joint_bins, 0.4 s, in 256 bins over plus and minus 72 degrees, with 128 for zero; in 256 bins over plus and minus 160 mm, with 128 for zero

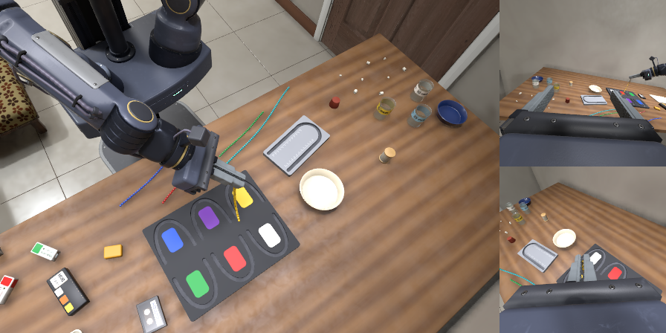R joints -21 26 -11 98 40 20 111, 592 -54 207, 60 51 -62, 65 -76 0, 4. L joints 37 -26 -57 130 60 86 54, 206 404 278, 98 -18 -7, -17 -98 12, 110. Torso joints 420. Camera 777 -225 775, -30 33 -89, 65 75 6

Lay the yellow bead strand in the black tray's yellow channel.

122 123 128 142 130 114 131 0 128 128 128 128 128 128 128 255 128
